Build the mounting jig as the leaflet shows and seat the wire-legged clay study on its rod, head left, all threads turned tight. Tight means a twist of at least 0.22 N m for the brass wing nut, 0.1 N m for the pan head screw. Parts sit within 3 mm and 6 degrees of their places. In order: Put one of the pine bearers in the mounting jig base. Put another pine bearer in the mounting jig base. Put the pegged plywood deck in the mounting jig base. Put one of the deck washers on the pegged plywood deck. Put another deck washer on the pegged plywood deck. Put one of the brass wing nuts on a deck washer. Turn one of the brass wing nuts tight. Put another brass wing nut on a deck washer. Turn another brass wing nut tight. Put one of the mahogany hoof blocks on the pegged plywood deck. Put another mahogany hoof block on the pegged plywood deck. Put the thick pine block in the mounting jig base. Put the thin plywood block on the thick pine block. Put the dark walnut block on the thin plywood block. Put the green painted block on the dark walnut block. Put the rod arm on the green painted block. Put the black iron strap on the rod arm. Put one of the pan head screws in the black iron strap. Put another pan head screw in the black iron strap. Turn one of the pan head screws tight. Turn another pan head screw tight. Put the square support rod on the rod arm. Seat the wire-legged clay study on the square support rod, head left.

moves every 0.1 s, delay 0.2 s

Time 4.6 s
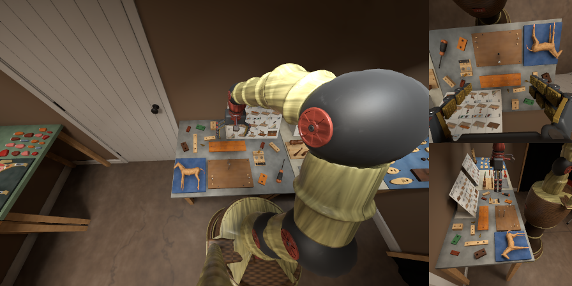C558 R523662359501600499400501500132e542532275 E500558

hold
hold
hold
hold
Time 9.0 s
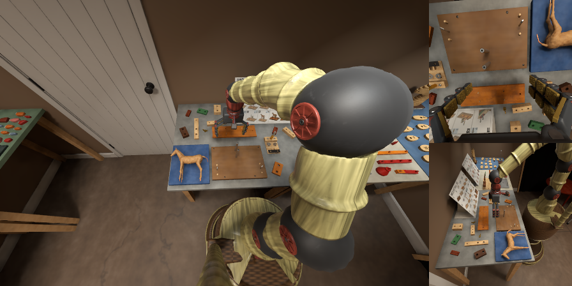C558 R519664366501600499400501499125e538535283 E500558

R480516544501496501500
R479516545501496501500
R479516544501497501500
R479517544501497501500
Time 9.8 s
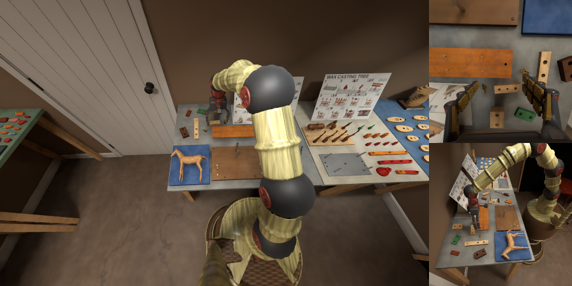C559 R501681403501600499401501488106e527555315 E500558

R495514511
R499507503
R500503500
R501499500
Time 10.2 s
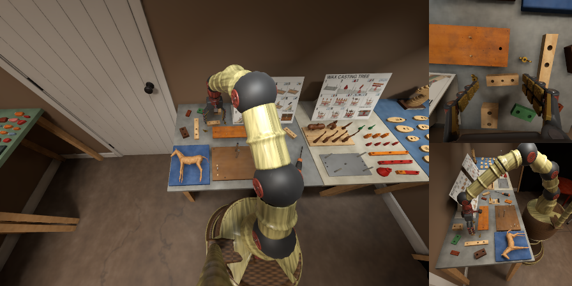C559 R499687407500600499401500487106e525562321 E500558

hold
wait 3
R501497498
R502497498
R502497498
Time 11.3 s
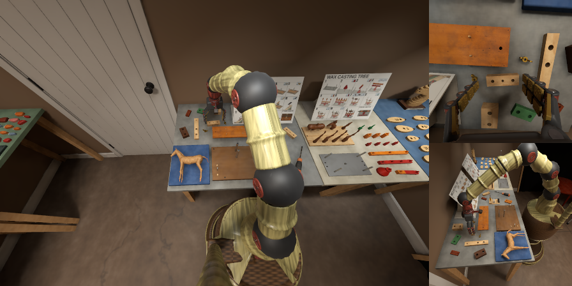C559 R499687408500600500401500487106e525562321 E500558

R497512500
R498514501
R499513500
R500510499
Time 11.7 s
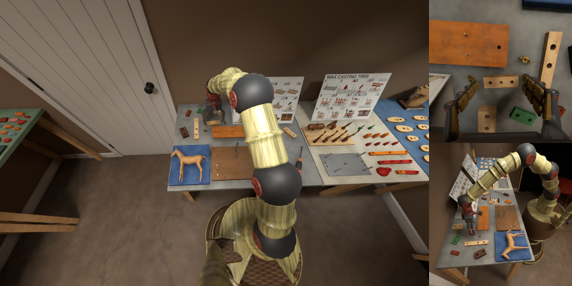C559 R498693408500600500401500487106e524564323 E500558

hold
hold
R501498499
R501499499500500500474
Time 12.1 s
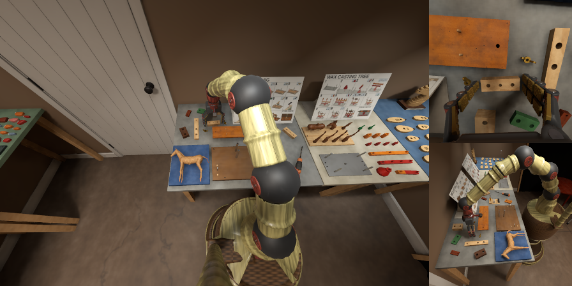C559 R498695408500600500401500487106e523566324 E500558

hold
hold
hold
hold
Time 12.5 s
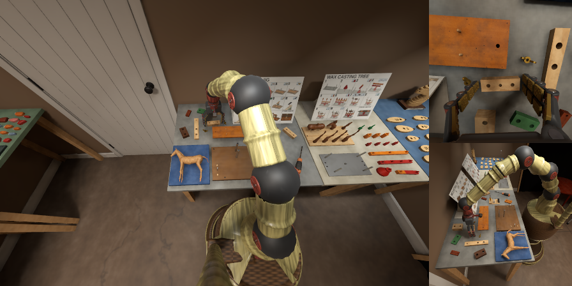C559 R498695408500600500401500487104e523566324 E500558

hold
hold
R501498499
hold
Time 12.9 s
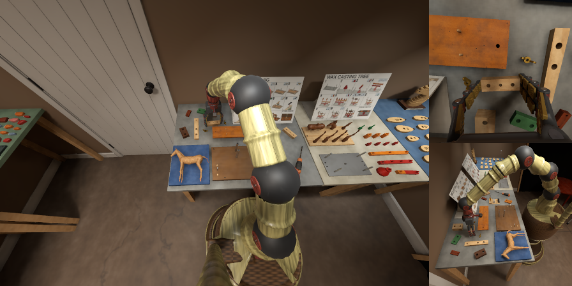C559 R498695408500600500401500487089e523566324 E500558

hold
hold
hold
R501490498
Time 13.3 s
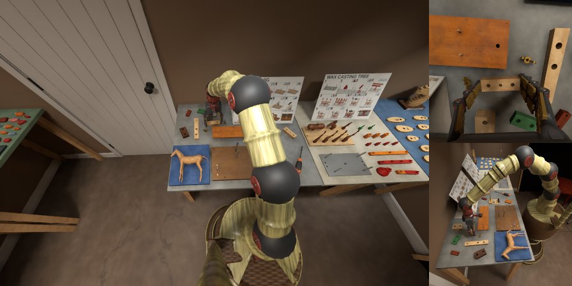C559 R498695408500600500401500487089e523566324 E500558

R501481495500498500500
R502471484500493500500
R503468470500487500500
R504471458500481500500
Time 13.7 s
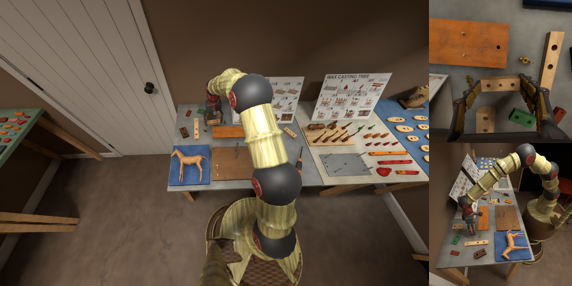C559 R498687404500600500402500480089e524561320 E500558

R504477450499476500500
R504484446499474500500
R504488445499474500500
R505490444499474499500
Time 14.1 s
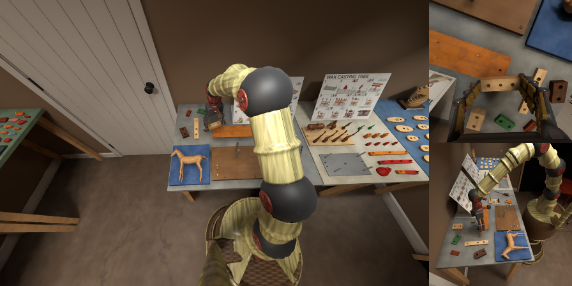C559 R499679387500600501412500452089e527548305 E500558

R505491444499473499500
R504492444499473500500
R505492443499473500500
R505492444499473500500
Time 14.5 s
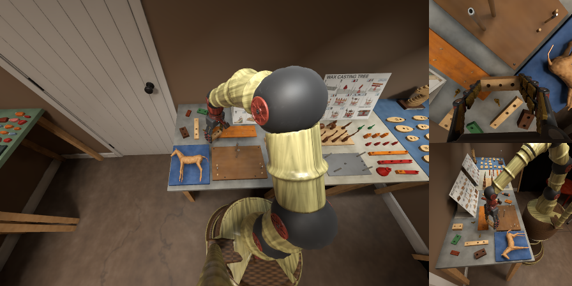C559 R501676365500600501436501423089e530539288 E500558

R504492444499473500500
R504493444499474500500
R504494444499474499500
R504498446499475499500
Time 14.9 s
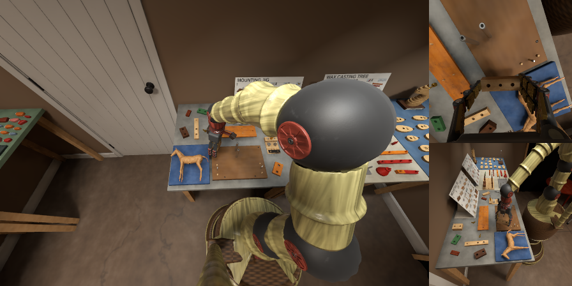C558 R502673339500600501474501403089e535533271 E500558

R504504452499477500500
R503509467498484500500
R502512482498491500500
R501509494
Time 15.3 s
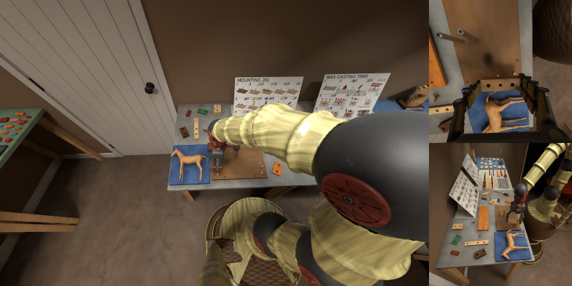C558 R503675324500600501500501400089e539531259 E500558

hold
R501499498
hold
hold
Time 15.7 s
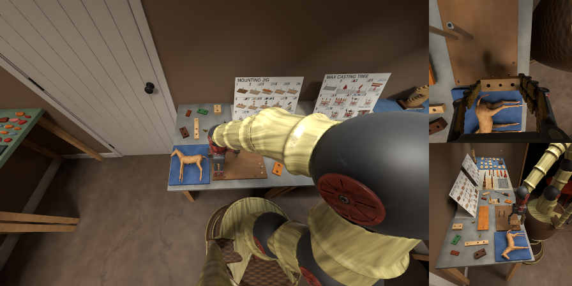C558 R503678322500600499503499400089e539532260 E500558

hold
hold
hold
R501499499
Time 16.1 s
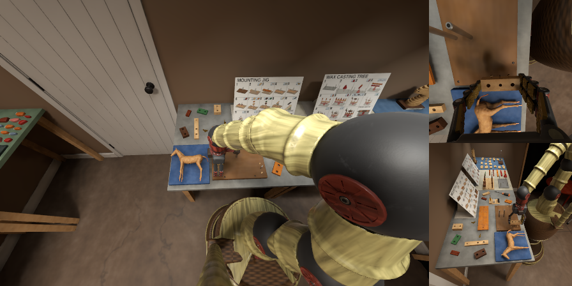C558 R503678322500600499503499400089e539532260 E500558

R502502500
R502504500
R501504500
R501504500
R501504499
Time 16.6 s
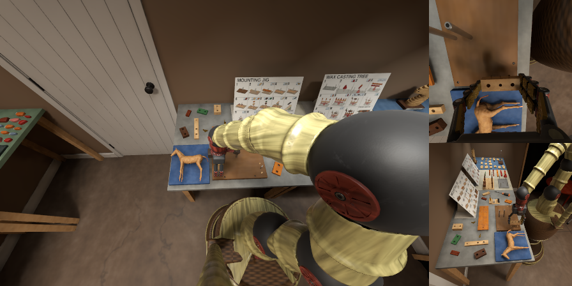C558 R503679322500600499503499400089e538532261 E500558

R501503499
hold
hold
R501498499
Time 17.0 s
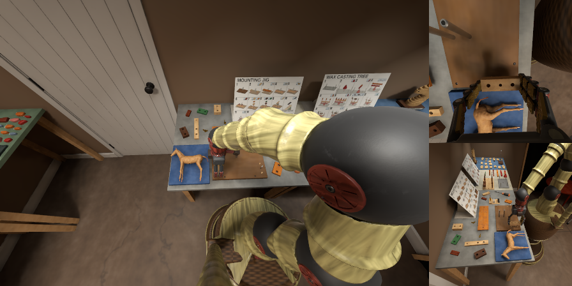C558 R503681322500600499503499400089e537533263 E500558

hold
R501502499
R501508499
R501514499
R501516499
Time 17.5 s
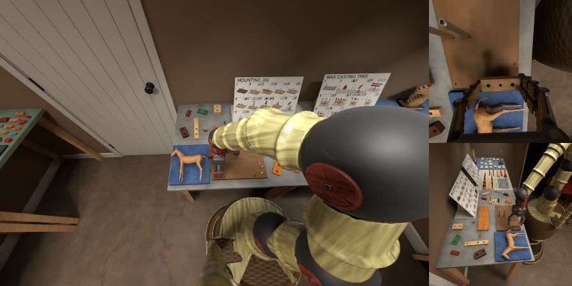C558 R503684322500600499503499400089e536533264 E500558

R501515499
R501512499
R501508499500500500515
hold
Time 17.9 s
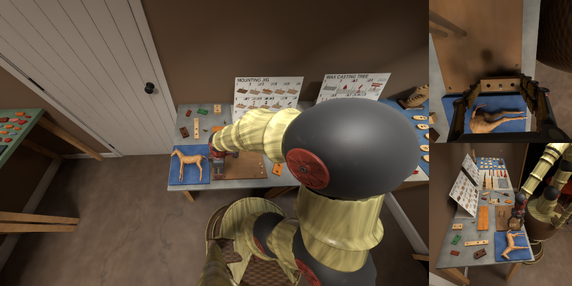C558 R504690322500600499503499400089e534535269 E500558

hold
hold
hold
hold
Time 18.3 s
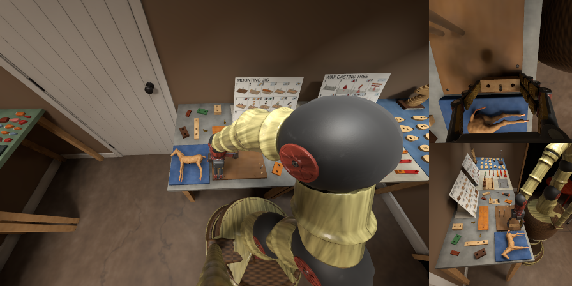C558 R504691322501600499503499400104e533536270 E500558

hold
hold
R501489499
R502479499
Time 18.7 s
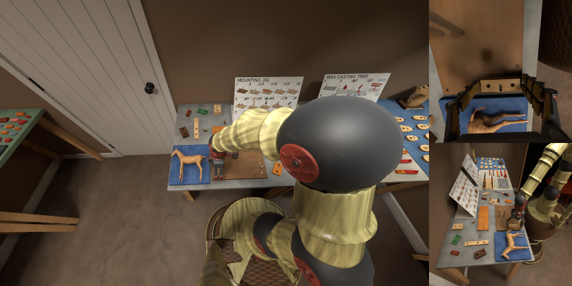C558 R504691322501600499503499400104e533536270 E500558

R508466502501501500500
R515458506500503500500
R526457513500506500500
R536464519500508500500
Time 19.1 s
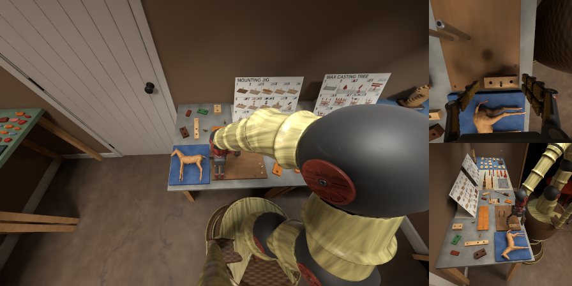C558 R507676324500600500500500400104e539532261 E500558

R544473524500510500500
R548480526500511499500
R551485527500512499500
R552489526500512499500
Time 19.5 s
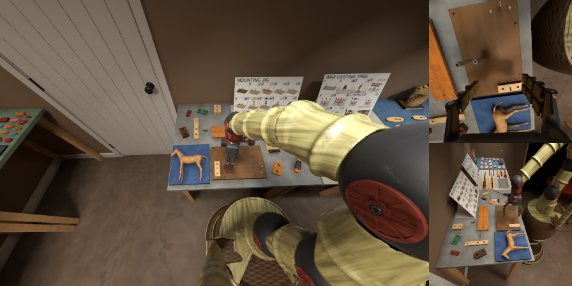C558 R522667333499600500488499401104e544530256 E500558

R552493526500512498500
R552495527500512498460
R552498527501512498460
R553499527501512498460
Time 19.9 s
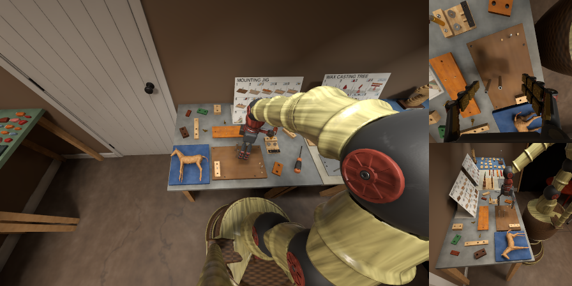C558 R543664344499600499472498404104e546530262 E500558

R553500526501512498500
R553500527500512499460
R553501527500512499460
R553502527501512499460
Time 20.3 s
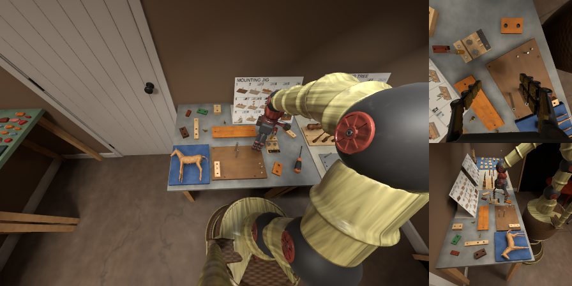C558 R567664356499600499454498411081e551532272 E500558

R552502526501512498500
R552502526501512498500
R552503527501511499500
R552504527501511499500
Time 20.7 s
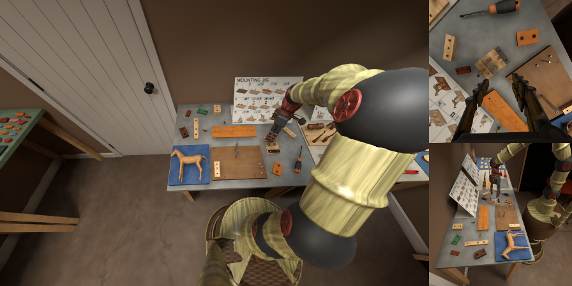C558 R587665367499600500440499420046e558536283 E500558

R551506527500512499500
R550509527500512499500
R549514526501512499500
R548518524501511499500
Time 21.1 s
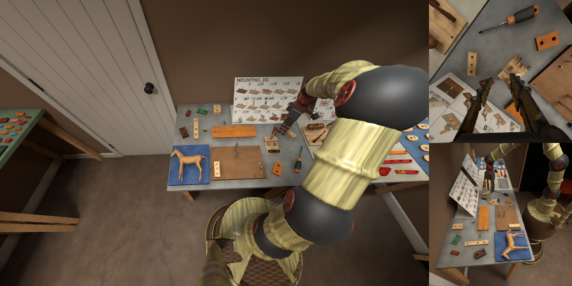C559 R608669378499600499428498431046e569543296 E500558

R542525521501510499500
R533530517501508498500
R520528510501505498500
R508521504
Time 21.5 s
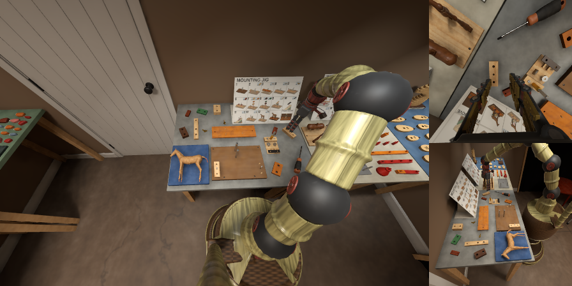C559 R623680386499600499419499441046e579554306 E500558

R502511501
R500505499
hold
hold
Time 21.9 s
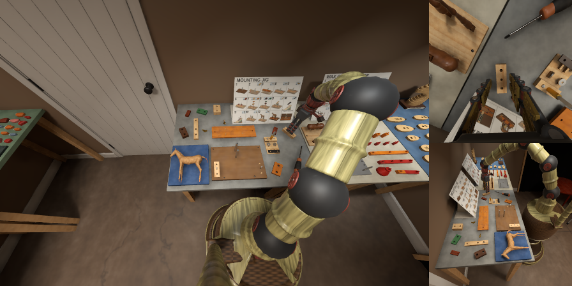C559 R625684387500600500419500442046e582557309 E500558

hold
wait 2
R498498499
R497498499
R497498499
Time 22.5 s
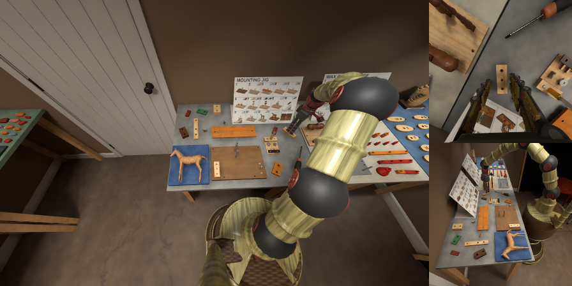C559 R625685387500600500419500442046e582557309 E500558

hold
hold
R498503500
R497509500
R497515500
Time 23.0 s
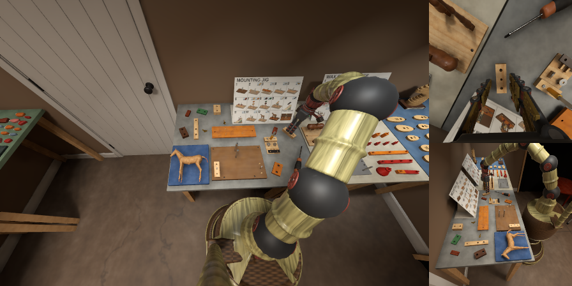C559 R624685387500600500419500442046e582558310 E500558

R497516499500501500500
R498515499
R499511499
R499505499
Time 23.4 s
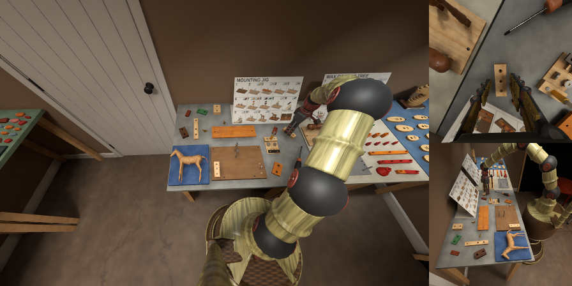C559 R624692387500600500418500442046e583561312 E500558

hold
hold
R499498499500500500474
hold
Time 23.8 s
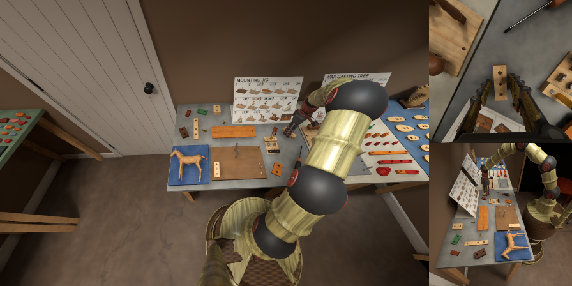C559 R624694387500600500418500442046e583561313 E500558

hold
hold
hold
hold
hold
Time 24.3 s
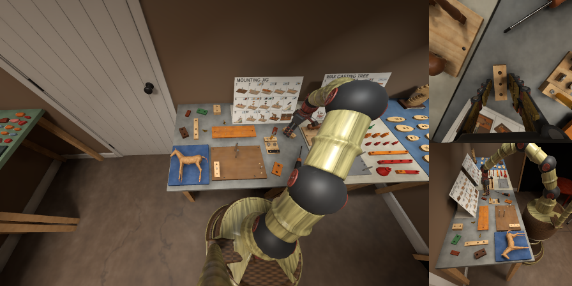C559 R624694387500600500418500442037e583562313 E500558

hold
hold
hold
hold
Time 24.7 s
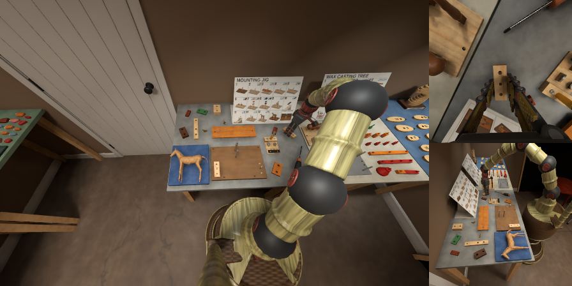C559 R624694387500600500418500442029e583562313 E500558

hold
R499489499
R498480498
R495467495500501500500
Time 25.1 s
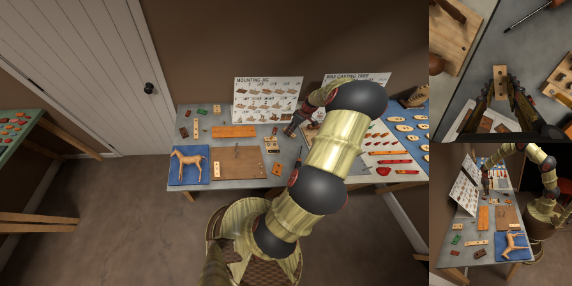C559 R623692387500600500418500442029e583561312 E500558

R491460490500502500500
R484457483500504500500
R477461474499506500500
R470469468499508500500
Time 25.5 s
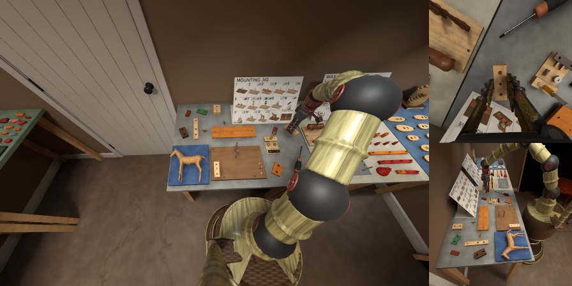C559 R619677382500600501416500446029e578552305 E500558

R467477464499509500500
R465485461499510501500
R464491460499511501500
R463496459499511501500
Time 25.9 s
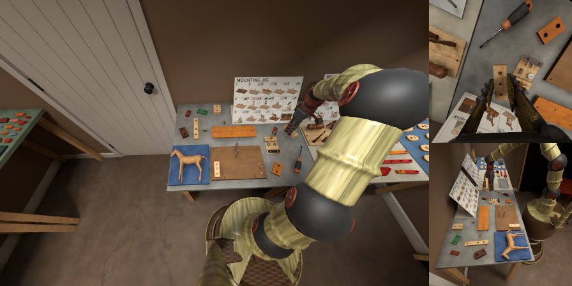C559 R606668368501600500410501457029e568541291 E500558

R462498460499510501500
R462499459499510501500
R463500459499510500500
R463501459499511500500
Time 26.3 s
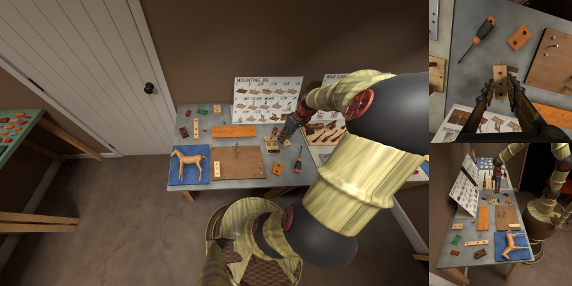C558 R591668352501600500404501471029e559535277 E500558

R463501460499511501500
R463501460499510501500
R464503460500510501500
R467507462500509501500
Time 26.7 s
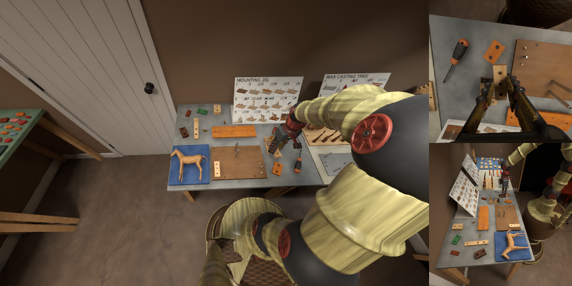C558 R577669338501600500401501484029e551531262 E500558

R471511467499508501500
R481514479499506501500e498498497
R491514489
R498509496
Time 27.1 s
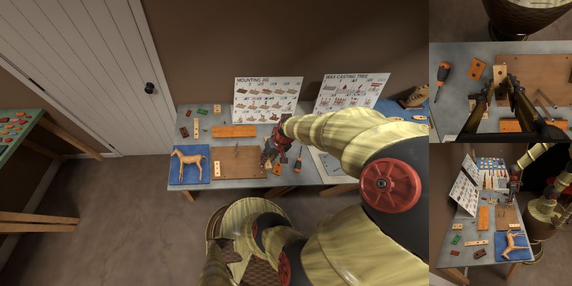C558 R566673326502600499400502496029e548531254 E500558

R500504497
R500499498
hold
hold
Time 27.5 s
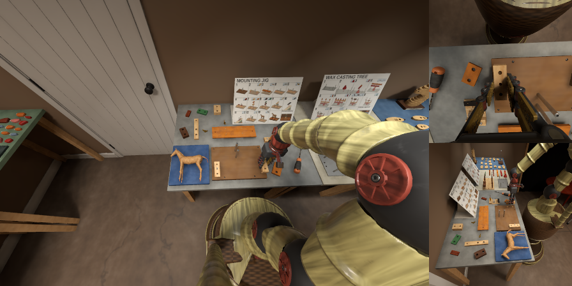C558 R565677324501600499400501496029e548531255 E500558

hold
hold
hold
R501499499
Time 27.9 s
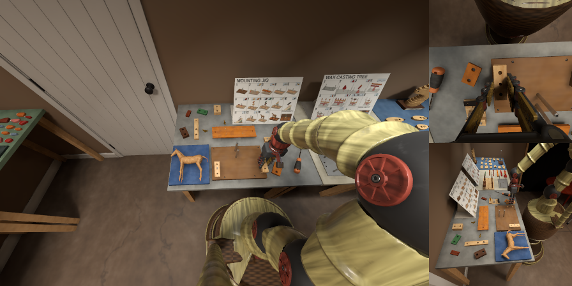C558 R565677324501600499400501496029e548531255 E500558

R502499499
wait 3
R500500499
R500502499
R499503499
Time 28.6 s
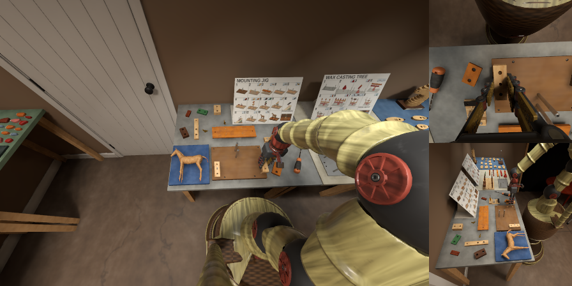C558 R565677324501600499400501496029e548531255 E500558

R499503500
R499503500
R500504499
R501504499
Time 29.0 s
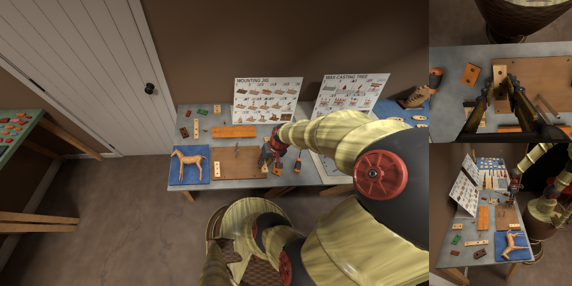C558 R565678325501600499400501496029e549532257 E500558

R501504499
R500503499
hold
hold
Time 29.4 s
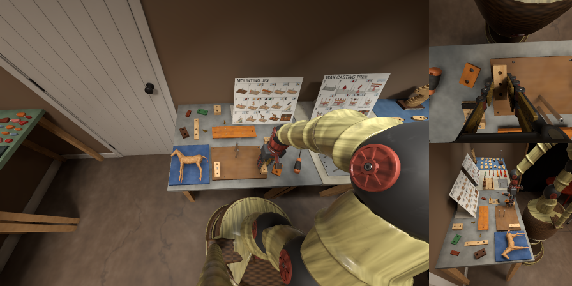C558 R565681325501600499400501496029e549532259 E500558

R501498499
hold
R501502499
R500508499
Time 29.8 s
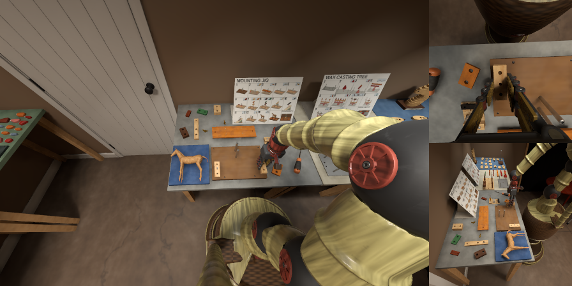C558 R565681325501600499400501496029e549532259 E500558

R500514499
R501516499
R501515499
R501513498
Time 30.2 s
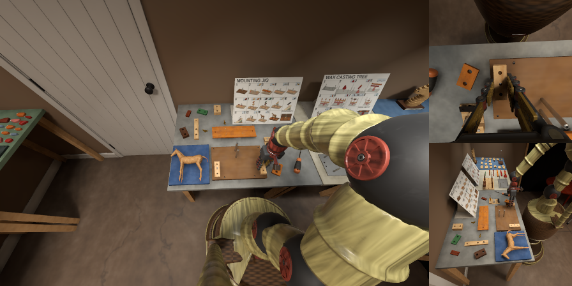C558 R565686325501600499400501496029e550534263 E500558

R500508499500500500515
hold
hold
hold
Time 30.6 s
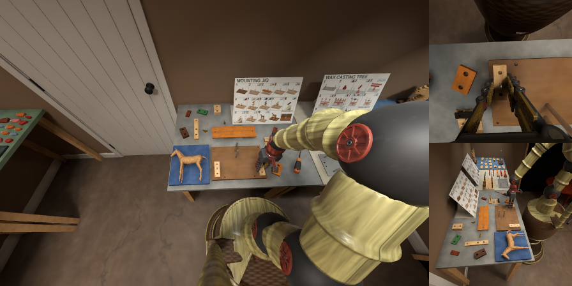C558 R565690325501600499400501496029e551535267 E500558

hold
hold
hold
hold
